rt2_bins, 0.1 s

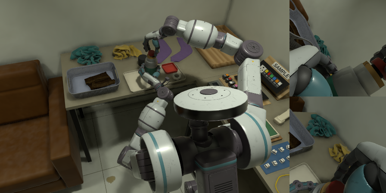R 859 -21 1040, 0 1 -100, 89 46 0, 53, tips 22 21 153, 30 95 155, 5 94 154. L 845 -19 919, 92 -40 0, -40 -92 -2, 78, tips 26 -10 154, 31 -109 155, 6 -109 154. Base. Camera -271 370 1890, 65 -20 -73, -28 -96 2

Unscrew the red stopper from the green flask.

0 128 128 128 129 129 94 140 128 128 128 128 128 128 128 128 128 128 128 128 128 128 128 118 128 128 128 128 128 128 128 128 128 128 128 128
